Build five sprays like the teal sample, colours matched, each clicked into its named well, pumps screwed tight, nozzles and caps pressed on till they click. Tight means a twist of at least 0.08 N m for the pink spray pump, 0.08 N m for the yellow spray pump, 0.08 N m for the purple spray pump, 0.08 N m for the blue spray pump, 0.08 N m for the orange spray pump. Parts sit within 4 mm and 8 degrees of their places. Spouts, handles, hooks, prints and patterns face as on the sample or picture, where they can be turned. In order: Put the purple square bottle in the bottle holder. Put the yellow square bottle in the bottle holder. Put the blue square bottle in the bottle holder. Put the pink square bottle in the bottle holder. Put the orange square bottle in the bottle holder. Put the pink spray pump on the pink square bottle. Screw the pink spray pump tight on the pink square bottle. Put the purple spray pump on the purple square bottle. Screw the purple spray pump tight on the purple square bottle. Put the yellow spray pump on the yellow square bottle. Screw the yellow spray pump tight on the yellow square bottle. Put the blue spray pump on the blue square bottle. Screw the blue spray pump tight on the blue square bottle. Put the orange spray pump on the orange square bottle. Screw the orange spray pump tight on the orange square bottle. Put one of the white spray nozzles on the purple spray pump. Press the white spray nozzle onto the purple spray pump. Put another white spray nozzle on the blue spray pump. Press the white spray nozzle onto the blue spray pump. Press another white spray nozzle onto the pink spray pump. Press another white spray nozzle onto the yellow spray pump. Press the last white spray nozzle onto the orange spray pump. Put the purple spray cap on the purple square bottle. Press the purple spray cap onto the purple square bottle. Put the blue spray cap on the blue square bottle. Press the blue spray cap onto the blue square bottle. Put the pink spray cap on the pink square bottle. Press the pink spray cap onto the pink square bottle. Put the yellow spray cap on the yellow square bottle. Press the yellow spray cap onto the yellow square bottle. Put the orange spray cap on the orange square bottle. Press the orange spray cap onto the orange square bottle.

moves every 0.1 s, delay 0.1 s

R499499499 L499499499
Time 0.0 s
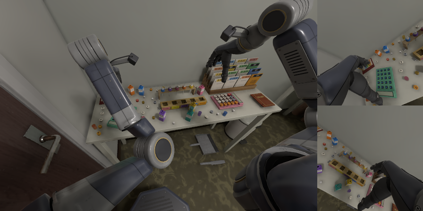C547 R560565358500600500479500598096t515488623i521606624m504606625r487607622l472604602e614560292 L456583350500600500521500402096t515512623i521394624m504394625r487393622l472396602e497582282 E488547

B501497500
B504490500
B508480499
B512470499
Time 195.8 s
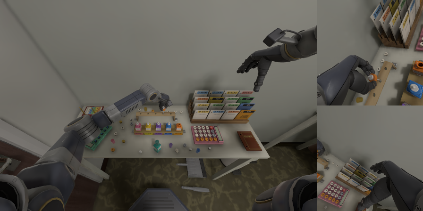C548 R586565343500600500499500600096t515488623i521606624m504606625r487607622l472604602e624561267 L508640372500600500443500418018t515471625i525439626m507437625r490459561l479460555e429596305 E500548

L515480482500486500500t502486496i498508498r500499497l500499498
L522487476500483501500
L525493473500482501500
L525496472500482500500r500499498l500499498
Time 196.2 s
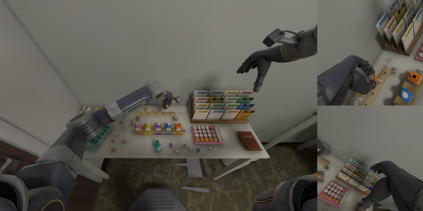C548 R586565343500600500499500600096t515488623i521606624m504606625r487607622l472604602e625561267 L514631366500600500457500410018t515471625i525438626m507437625r490459558l479460553e433594307 E500548

L524498472500482500500e528499505
L524499473500482500500e532497504
L524499473500482500500r499499499l500499499e535498502
L520501477500485500500
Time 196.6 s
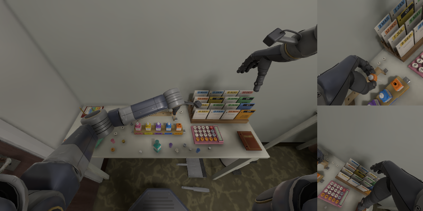C548 R586565343500600500499500600096t515488623i521606624m504606625r487607622l472604602e624560267 L525630354500600500483500401018t515471625i525438626m507437625r490458556l478459551e445593309 E500548

L513502484500490500500
L506502491500495500500
hold
hold
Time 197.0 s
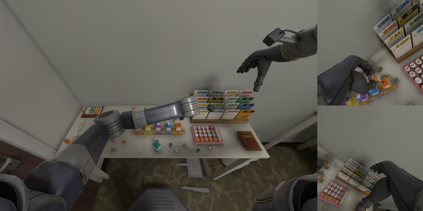C548 R586565343500600500499500600096t515488623i521606624m504606625r487607622l472604602e624560267 L532631347499600500500500400018t515471625i525438626m507437625r490457556l478458551e455594309 E500548

hold
L500501499499500499500
L500504499498500499500
L499512499498500500500
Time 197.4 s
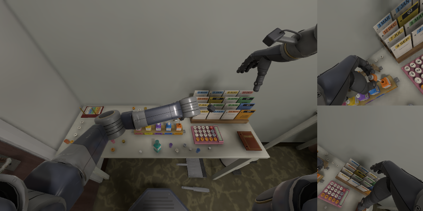C548 R586565343500600500499500600096t515488623i521606624m504606625r487607622l472604602e624560267 L532631347500600500500500400018t515471625i525438626m507437625r490457556l478458551e455594309 E500548

L499521499
L499526499
L499527499e499509495
L499521499e499505497
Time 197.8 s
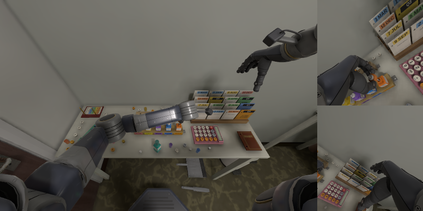C548 R586565343500600500499500600096t515488623i521606624m504606625r487607622l472604602e624560267 L532639347500600498500498400018t515471625i525438626m507437625r490457556l478458551e455597307 E500548

L499513499
L499506499
hold
hold
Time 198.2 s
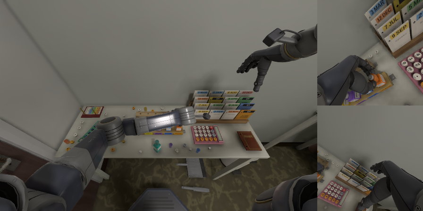C548 R586565343500600500499500600096t515488623i521606624m504606625r487607622l472604602e624560267 L532646347500600498500498400018t515471625i525438626m507437625r490457556l478458551e454599305 E500548

hold
hold
hold
L499498499
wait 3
L499500499501500500500t502488497
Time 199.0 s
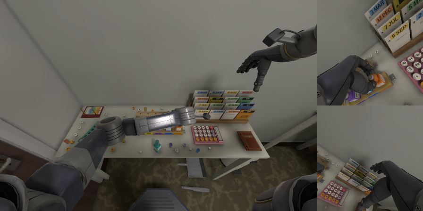C548 R586565343500600500499500600096t515488623i521606624m504606625r487607622l472604602e624560267 L532646347500600498500498400018t515471625i525438626m507437625r490457556l478458551e454599306 E500548

L499502499501500501500t502490498i498507498m499505498
L499503498t501491498
L499503498t501491498i498506498m500504498
L499503499t500492498i499506498m500503499r500500501l501501501
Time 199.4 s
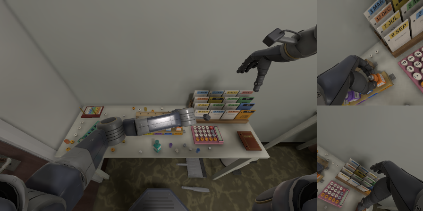C548 R586565343500600500499500600096t515488623i521606624m504606625r487607622l472604602e624560267 L532647347499600499500499400019t516472625i524438626m506437625r490457556l478458551e455600305 E500548

L499504499501501500500i499505498m500502499
L499503499501506499500
L498502499501514499500r500500501l500500501
L498502499500529499500t501492498i500504499r500500501
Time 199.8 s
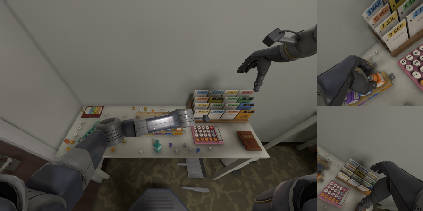C548 R586565343500600500499500600096t515488623i521606624m504606625r487607622l472604602e624560267 L532648347499600500496500400019t515472625i524439625m506438625r490458557l478459552e454600305 E500548

L499501499500544499500e463496502
L498499498500548499500r500500501
L498499498500546499500i499505499l501501501
L498499499500543500500
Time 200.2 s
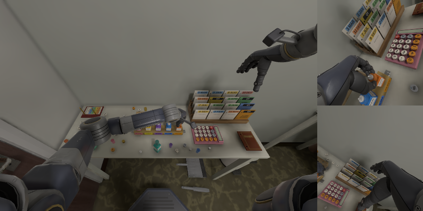C548 R586565343500600500499500600096t515488623i521606624m504606625r487607622l472604602e624560267 L532649347500600500436500423019t516471624i525438626m506436625r490458558l478459552e440599305 E500548

L499499499500540500500t499494499i498506498
L499499499500538499500e499486507
L498499499500538499500
L498499500500538499500
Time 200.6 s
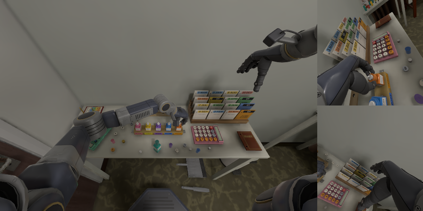C548 R586565343500600500499500600096t515488623i521606624m504606625r487607622l472604602e624561267 L532649347499600500404499472019t515471625i524438626m506436625r490458558l479460553e436594308 E500548

L498499500500539500500
L498499500500542500500
L498499500500543500500
L499498499499530499500
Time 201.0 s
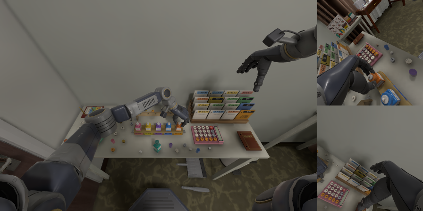C548 R586565343500600500499500600096t515488623i521606624m504606625r487607622l472604602e624561267 L532649347499600500405499533019t515471625i524437626m506436625r490458558l479460553e447592310 E500548

L499498499499512499500
L499498499500503500500
hold
Lt499494499i499505499
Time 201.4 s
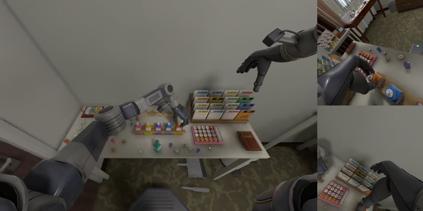C548 R586565343500600500499500600096t515488623i521606624m504606625r487607622l472604602e624560267 L532649347500600499413500550019t515471625i524438626m506437625r490458558l479460553e456589310 E500548

Lt500498500i500502500m500501500
Lt500501500i500499500m500499500
Lt500502500i500498500m500498500
Lt500503500i500497500m500497500
Lt500504500i500496500m500496500
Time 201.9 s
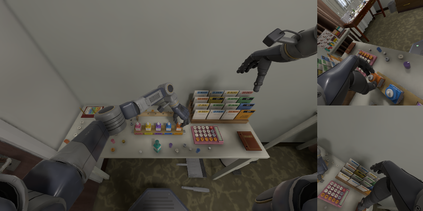C548 R586565343500600500499500600096t515488623i521606624m504606625r487607622l472604602e624560267 L532649347500600500413500550023t515473625i524436626m506435625r490458558l479460553e456589311 E500548

Lt500504499i500493499m500495500r500500502l500500502
Li500495499l501502503
Lr500503504l501502503
Lr500502504l501502503
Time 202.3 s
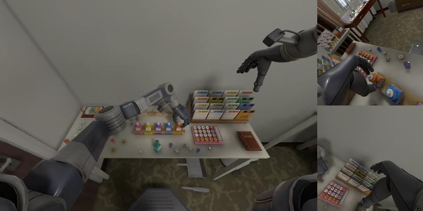C548 R586565343500600500499500600096t515488623i521606624m504606625r487607622l472604602e624560267 L532649347500600500413500550032t515477624i524430625m506430625r490458560l479461555e456589311 E500548

L498500499500499500500r500501504l500500502
L498500499500484500500r500499503e480504500
L499500499501466500500r500500502l500500501
L499499498500458500500t500499500r500500502l500500501
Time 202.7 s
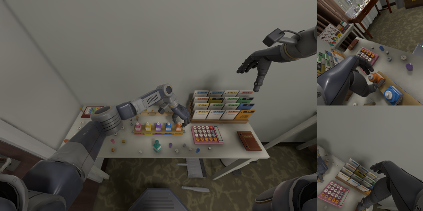C548 R586565343500600500499500600096t515488623i521606624m504606625r487607622l472604602e624560267 L532649347499600500409500541033t515477624i524429625m506430625r490460564l479461558e452590311 E500548

L500498498500458499500l500500501e468506496
L500499498500459499500l500499501e477506495
L500499498500460500500e488516490
L501499498500460500500e500529484
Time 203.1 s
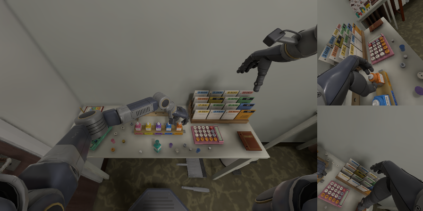C548 R586565343500600500499500600096t515488623i521606624m504606625r487607622l472604602e624560267 L532649347500600500404500473032t515476624i524429625m506430625r490460566l478461559e438593308 E500548

L500499499500459499500e508528484
L499499500500457500500
L498499500500454500500
L499500500500451500500
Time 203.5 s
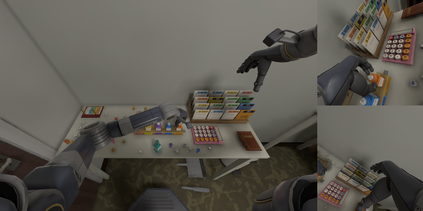C548 R586565343500600500499500600096t515488623i521606624m504606625r487607622l472604602e624560267 L532649347501600499438500421032t515476624i524429625m506430625r490460566l478461559e440604302 E500548

L499500500500449501500e540502499
L498501499500447502500
L498500499500447501500
L498500499500447501500e554487497
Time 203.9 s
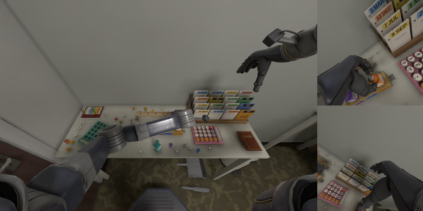C548 R586565343500600500499500600096t515488623i521606624m504606625r487607622l472604602e624561267 L532649347501600500511500401032t515476624i524429625m506430625r490460566l478461559e455606301 E500548

L498499499500448501500
L499499498500452501500
L499500498500456501500
L499499497500467501500
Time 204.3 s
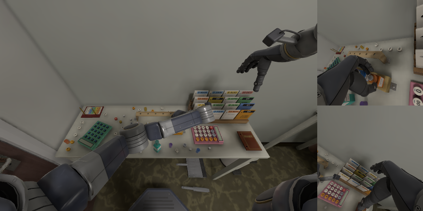C548 R586565343500600500499500600096t515488623i521606624m504606625r487607622l472604602e624560267 L532649347500600500576500435032t515476624i524429625m506430625r490460566l478461559e478599299 E500548

L499499497500485500500
hold
L497499499500500500500
hold
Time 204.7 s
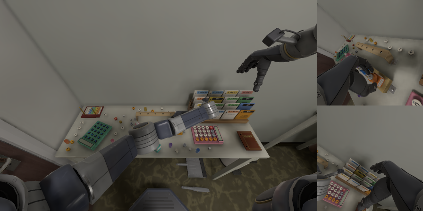C548 R585565343500600500499500600096t515488623i521606624m504606625r487607622l472604602e624560267 L532649347500600500588500453032t515476624i524429625m506430625r490460566l478461559e487594296 E500548

hold
Lt500496500i500504500m501505500
hold
Li500504500m500505500
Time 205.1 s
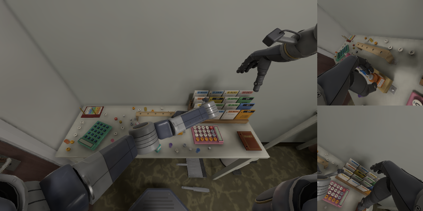C548 R586565343500600500499500600096t515488623i521606624m504606625r487607622l472604602e624560267 L532649347499600500588501452028t515475624i524431625m506432625r490460566l478461559e487594296 E500548

Lt500497500i500505500m500505500
Lt499497500m500505500
Lt499500500i500505500m500505500
Li499500500m500501500
Lt500496499i499501499m500502498r500500499l501500499
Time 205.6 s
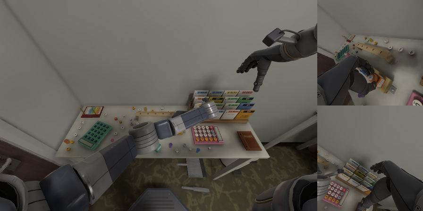C548 R586565343500600500499500600096t515488623i521606624m504606625r487607622l472604602e624560267 L532649347499600500588501452021t515472624i524436625m507436626r490460566l478461559e487594296 E500548

L499499499500509500500t501495499r500500497l501500498
L499499500500526500500t501495499i500502500m500503499l501500497e471515509
L499500499500539499500r500500497
L499500499500546499500t500496499i500502500r500500497l500499498
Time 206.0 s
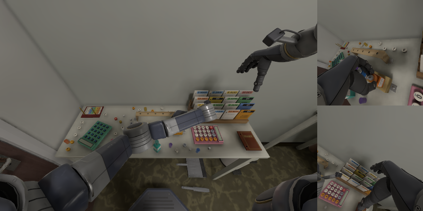C548 R586565343500600500499500600096t515488623i521606624m504606625r487607622l472604602e624560267 L532649347500600500573501431021t515472624i524436625m507436625r490460564l479461557e481597298 E500548

L499500499500550500500e449517507
L499500499500552500500r500499498
L500500499500552500500
L500499499500552500500e453504501
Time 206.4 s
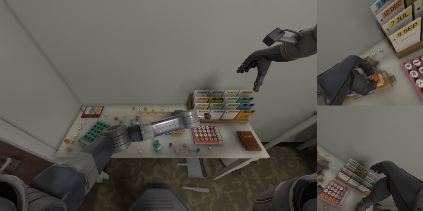C548 R586565343500600500499500600096t515488623i521606624m504606625r487607622l472604602e624560267 L532649347500600500505500400020t516473624i524437625m507437626r490459561l479460555e460605301 E500548

L499499498500552500500
L499499498500550499500e466493503
L499500499500547499500
L499500499499544500500
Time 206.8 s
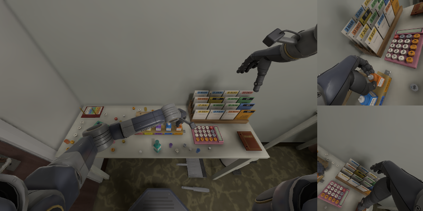C548 R586565343500600500499500600096t515488623i521606624m504606625r487607622l472604602e624561267 L532649347500600500434500424020t516472624i524436625m507437626r490459561l479460555e442606301 E500548

L499500499499541500500
L499500499500540500500
L499499499500541500500
L499499499500542500500
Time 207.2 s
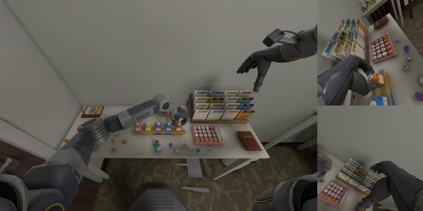C548 R586565343500600500499500600096t515488623i521606624m504606625r487607622l472604602e624561267 L532649347499600500403499477020t516472624i524436625m507437626r490459561l479460555e438600304 E500548

L499500499500543499500
L499500499500544499500
L499499499500539499500
L499499498500522500500
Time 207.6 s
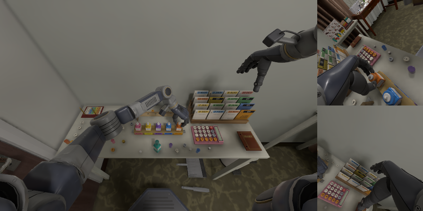C548 R586565343500600500499500600096t515488623i521606624m504606625r487607622l472604602e624561267 L532650347500600500406500533020t516472624i524436625m507437626r490459561l479460555e451594308 E500548

L499499498
Lt498496499l500500499
hold
Lt499497500i500501500m500502500
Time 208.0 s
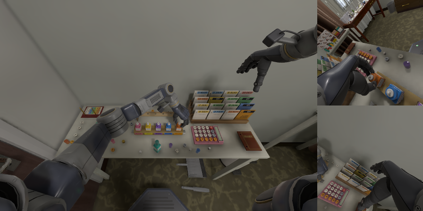C548 R586565343500600500499500600096t515488623i521606624m504606625r487607622l472604602e624561267 L532649347500600500414500551020t516472624i524437625m507437626r490459561l479460555e458591309 E500548

Lt501500500i500501500m500501500l500500501
L499499499t501501500i500499500m500499500
Lt501502500i500497500m500497500
Lt500503500i500496500m500496500
Lt500504500i500495500m500496500
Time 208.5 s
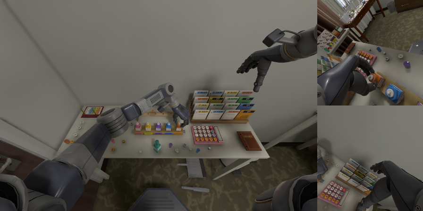C548 R586565343500600500499500600096t515488623i521606624m504606625r487607622l472604602e624561267 L532649347500600500414500551023t516474624i524435626m507436626r490459561l478460556e458591309 E500548

Lt500502500i500496500m500495500r500500502l501500501
Li500497500m500496499r500501503l500500502
hold
Lr500501503l500500502
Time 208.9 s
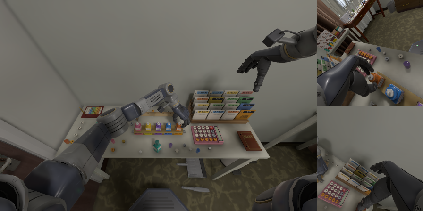C548 R586565343500600500499500600096t515488623i521606624m504606625r487607622l472604602e624561267 L532649347500600500414500551031t516477624i524430626m507430626r490459562l479460557e458591309 E500548

L499499499500495500500t499500500
L498500499500478500500r500500502e473510498
L498500499500463500500l500501501
L498499498500457500500
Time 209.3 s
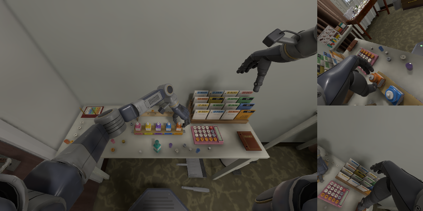C548 R586565343500600500499500600096t515488623i521606624m504606625r487607622l472604602e624561267 L532650347499600500407499538032t515477624i524430626m507429625r490460565l478460558e452593309 E500548

L499499498500455499500e471522486
L500499497500455499500e486532479
L501498498500456499500l501500500e500534476
L500499500501455500500
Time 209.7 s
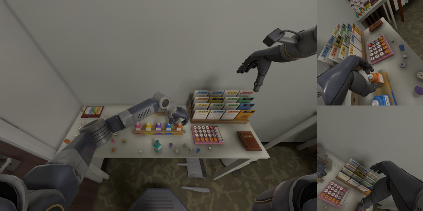C548 R586565343500600500499500600096t515488623i521606624m504606625r487607622l472604602e625560267 L532649347500600499404500473032t515477624i524430626m507429625r490460566l478461559e440604302 E500548

L499500500500454501500
L499500499500453500500
L499500499500450500500
L499500499500448501500
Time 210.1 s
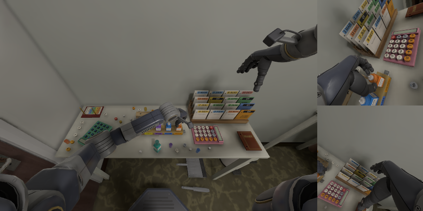C548 R586565343500600500499500600096t515488623i521606624m504606625r487607622l472604602e624560267 L532649347501600500443500418032t515477624i524430626m507429625r490460566l479461559e445612296 E500548

L498500499500447501500e544493503
L498500499500447501500
L499499499500447501500
L499499498500448501500
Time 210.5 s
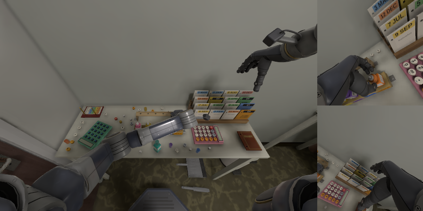C548 R586565343500600500499500600096t515488623i521606624m504606625r487607622l472604602e624560267 L532649347501600500518500402032t515477624i524430626m507429625r490460566l479461559e462611296 E500548

L499499498499452501500
L499500498499457501500
L499499497500466501500
L498499497500482500500
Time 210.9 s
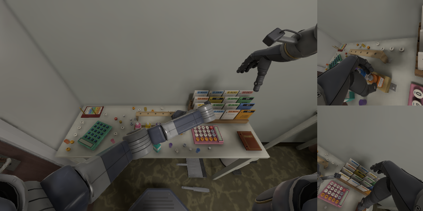C548 R586565343500600500499500600096t515488623i521606624m504606625r487607622l472604602e624560267 L532649348500600500579500439032t515477624i524430626m507429625r490460566l479461559e484600294 E500548

L498499498500495500500
L498499499
L499499499500500500500
hold
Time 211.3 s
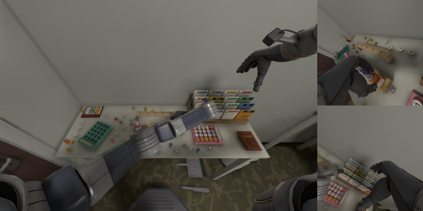C548 R585565343500600500499500600096t515488623i521606624m504606625r487607622l472604602e624560267 L532649347500600500588500453032t515477624i524430626m507429625r490460566l479461559e489596294 E500548

hold
L499499499t500495500i500506500m500505500
hold
Li500506500
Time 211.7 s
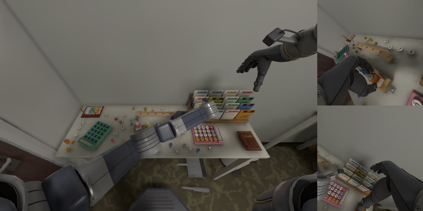C548 R586565343500600500499500600096t515488623i521606624m504606625r487607622l472604602e624560267 L532649347500600500588500453031t515476624i524431626m507430625r490460566l479461559e489596293 E500548

Lt500496500i500506500m500505500
Lt500501500i500506500m500505500
Li500501500m500505500
Lt501496499i499502499m500501499
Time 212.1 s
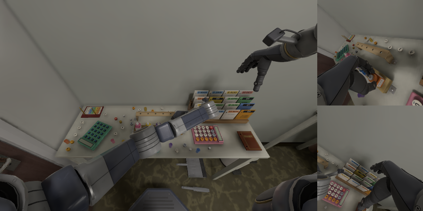C548 R586565343500600500499500600096t515488623i521606624m504606625r487607622l472604602e624560267 L532649347500600500588500453021t515472624i524437626m507435625r490460566l479461559e489596294 E500548

Lt501494499i499502499r500499498l500500498
L499499499500507500500t501493499i499503499r500500497
L499499499500522500500t500494499m500502499l500500497e476515506
L499499499500535500500t500495499r500500497
L498500499500543499500i500504499l500499498
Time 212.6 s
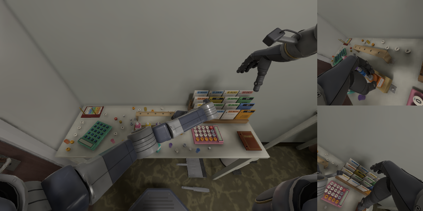C548 R586565343499600500499500600096t515488623i521606624m504606625r487607622l472604602e624560267 L532649347500600500580500440021t515472624i524437626m507436625r490460563l479461557e484600295 E500548

L498500499500549499500
L499499499500552500500e450519502
L499499499500552500500
L499500499500552500500
